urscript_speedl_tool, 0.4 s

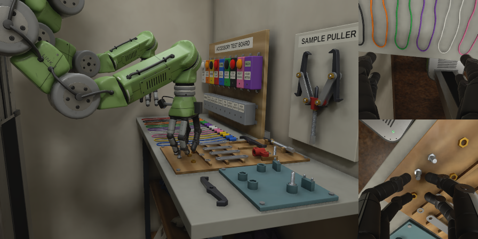R 14 223 759, 0 100 0, 52 1 85, 21, tips 18 -18 147, 18 18 147, -18 18 146, -18 -18 146. L -137 140 1200, 0 100 0, 31 0 -95, 126, tips 18 74 147, 18 -74 147, -18 -74 147, -18 74 147. Base. Camera 259, 0 18 98, 100 1 0

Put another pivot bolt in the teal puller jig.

speedl(in_tool([0.001, -0.001, 0.007, 0.00, 0.00, 0.00]), a=5) # right
rq_move(219) # right
set_thumb([0.000, 0.006, 0.000]) # right
set_index([0.000, -0.005, 0.001]) # right
set_middle([0.000, -0.005, 0.000]) # right
set_ring([0.000, 0.005, 0.000]) # right
speedl(in_tool([0.000, 0.000, 0.000, 0.00, 0.00, 0.00]), a=5) # left
rq_move(0) # left
set_thumb([0.000, 0.000, 0.000]) # left
set_index([0.000, 0.000, 0.000]) # left
set_middle([0.000, 0.000, 0.000]) # left
set_ring([0.000, 0.000, 0.000]) # left
set_base([0.000, 0.000, 0.000])
